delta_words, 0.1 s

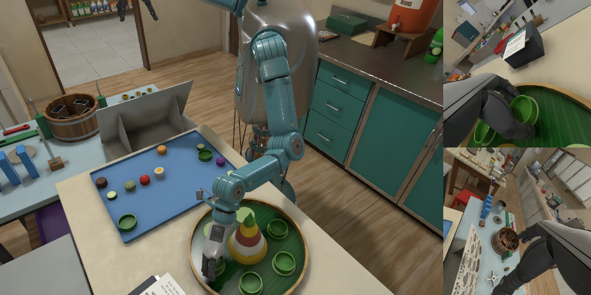R -296 335 1103, 0 100 0, -100 0 -3, 96, tips 15 -12 123, 21 106 124, 4 106 125. L -26 787 425, 0 100 -1, 27 1 96, 62, tips 15 -8 124, 22 -86 125, 3 -85 125. Base. Camera 813, 0 65 76, 100 0 0

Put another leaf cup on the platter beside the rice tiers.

R down 1 L up 3 open 1t500501500i500499500m500500500
